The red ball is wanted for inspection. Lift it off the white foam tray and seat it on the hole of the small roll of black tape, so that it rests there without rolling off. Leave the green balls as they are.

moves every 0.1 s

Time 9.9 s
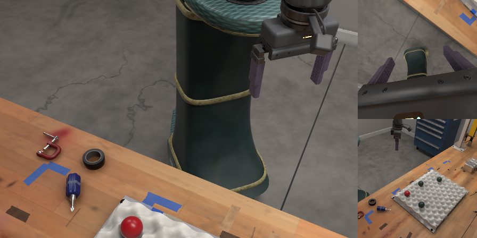C544 R549613387500600500405500469110e549519457

R500500500500500500494
R494501497499503500500
R485503491498507500493
R474506485498509500500
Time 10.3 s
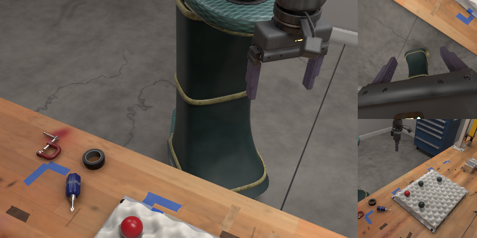C544 R545614385500600499403499475097e549519456

R465509480498510500494
R459512477497510500500
R458512475497510500494
R457512475497510500500
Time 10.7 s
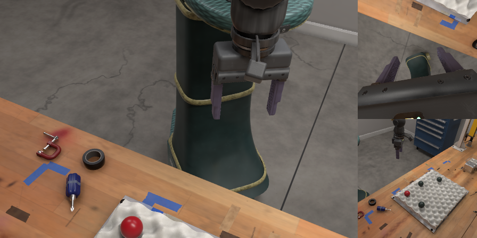C544 R530618376500600496401499488085e543525448

R457513475497510500493
R458514475497510500500
R459515476497510501494
R459516476496510501500
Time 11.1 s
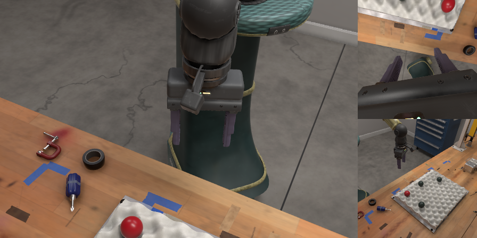C544 R512624365498600492400499503072e535535438

R459517476496510500500
R460519476497510500500
R461522476497510500500
R465525477497510500500
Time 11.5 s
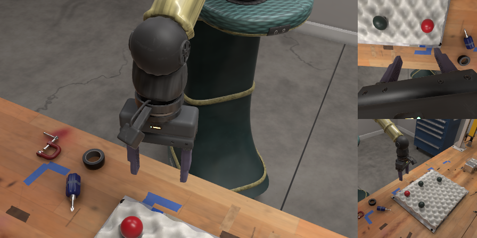C544 R493634353497599488402499521072e525548430

R467527479497510501500
R475527483497510501500
R486525488496511500500
R494516494497508500500
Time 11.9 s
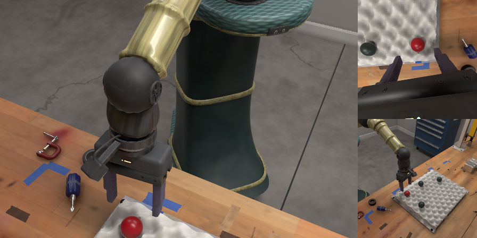C544 R484645347494599484406500535072e519562423

R498507499
hold
hold
R500501499
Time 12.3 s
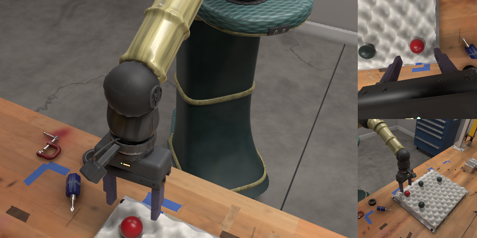C544 R483646347494598484407500536072e519563423

R498508497
R497517495
R497521494
R498520495500500500490
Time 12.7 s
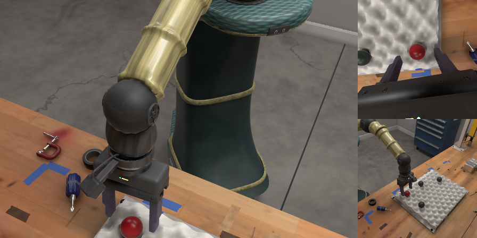C544 R482653344494599484407500536072e518569421

R499515497
R499511498
hold
R500502500
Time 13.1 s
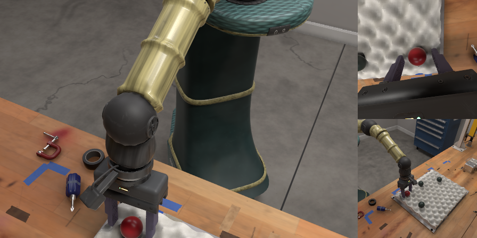C544 R482657344494599484407500536062e517573420

hold
R500500500500500500471
hold
hold
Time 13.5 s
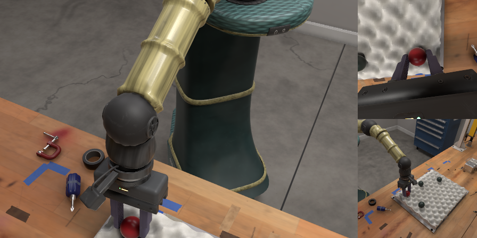C544 R482657343494599484407500536038e517574420

hold
hold
R500499501500500500493
R500499501500500500504
hold
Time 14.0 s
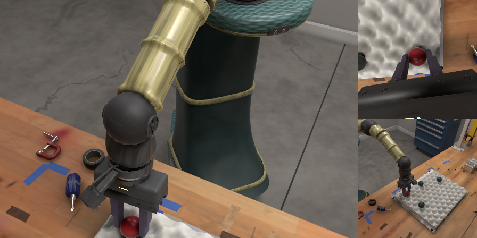C544 R482657344494599484407500536038e517573420

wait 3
R500489500
R499477502
R497467507
R495467510
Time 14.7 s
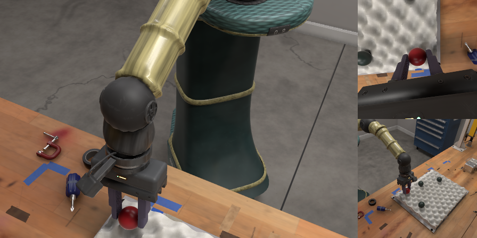C544 R481649345494598484407500536038e518568422

R496478507
hold
hold
R500500500
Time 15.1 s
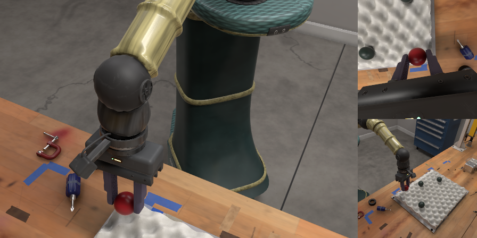C544 R480644346494599484407500536038e517564423

hold
hold
hold
hold
R500499501
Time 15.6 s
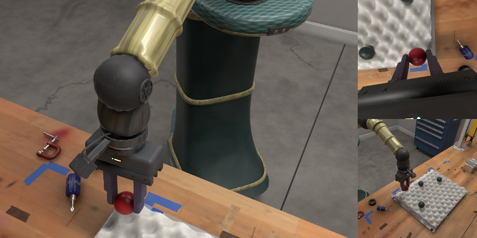C544 R480643347494599484407500536038e517564424

hold
hold
hold
R494498511500503500500
R487495523500506500500
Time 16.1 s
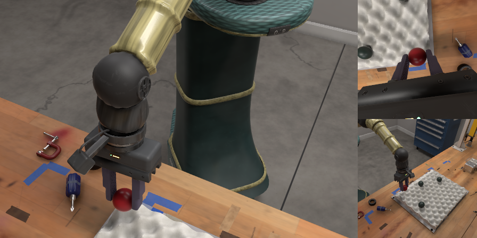C544 R479643350493599484408500539038e517562424

R481493535499507500500
R478494541500507500500
R477497544500506500500
R477499544500506500500
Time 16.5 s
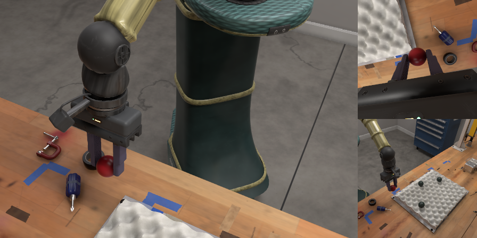C544 R469641367492598484412500548038e515549433

R476501545501507500500
R477503544501507500500
R478508541500507500500
R479511538500506500500
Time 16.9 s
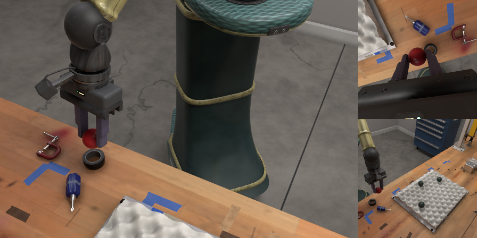C544 R459644386490598485418500557038e510542441

R484513530500506500500
R490513520500506500500
R495509510501504500500
R498503503
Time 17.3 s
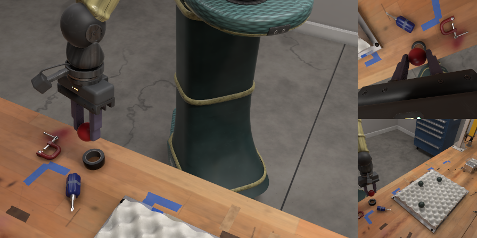C544 R455648393489598486422500562038e506541443

hold
hold
R501509500
R501520501
R500527501
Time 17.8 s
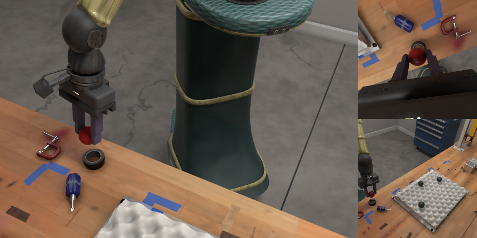C544 R456652393489599487422500562038e505543442

R500528501
R500523501
R500518500
R500512500
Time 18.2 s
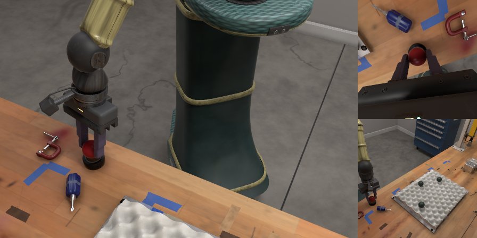C544 R456663393489599487422500562038e502549439

R500507500
hold
R500501500
hold
hold
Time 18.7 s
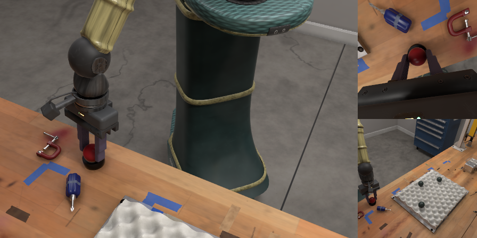C544 R456664393489598486422500562038e501550439

R500500500500500500519
hold
hold
hold
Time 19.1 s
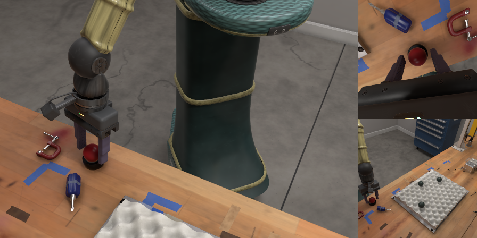C544 R456665393489598486422500562057e501550439

R500498501500500500515
R500487501
R501474501
R502460501
